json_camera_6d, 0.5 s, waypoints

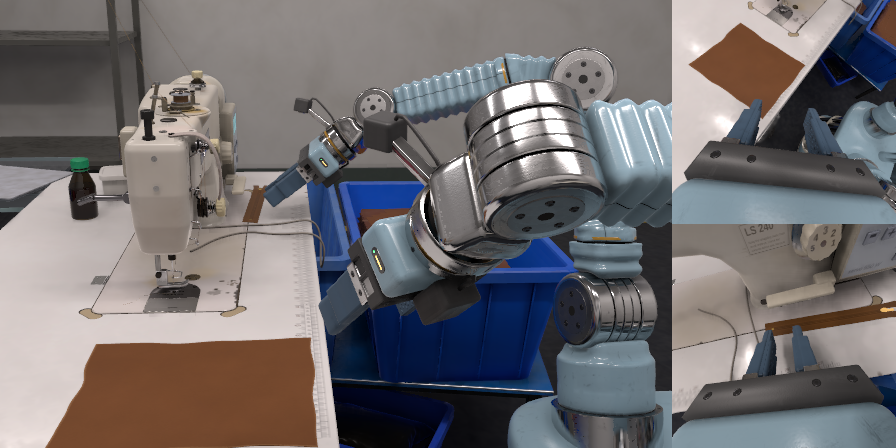R -105 -52 1240, -79 59 19, -1 -32 95, 26. L 29 66 600, -38 46 80, 85 -16 50, 60. Camera 1154, 1 -95 -32
{"right": {"position": [-0.105, -0.052, 1.240], "rotation": [-0.617, -0.742, -0.263, -0.014, -0.324, 0.946], "gripper": 0.026}, "left": {"position": [0.029, 0.066, 0.600], "rotation": [-0.353, -0.874, 0.333, 0.854, -0.157, 0.496], "gripper": 0.060}}

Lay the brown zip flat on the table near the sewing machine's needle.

{"right": {"position": [-0.146, -0.029, 1.240], "rotation": [-0.616, -0.743, -0.263, -0.014, -0.323, 0.946], "gripper": 0.026}, "left": {"position": [0.028, 0.066, 0.602], "rotation": [-0.353, -0.874, 0.333, 0.854, -0.157, 0.496], "gripper": 0.060}}
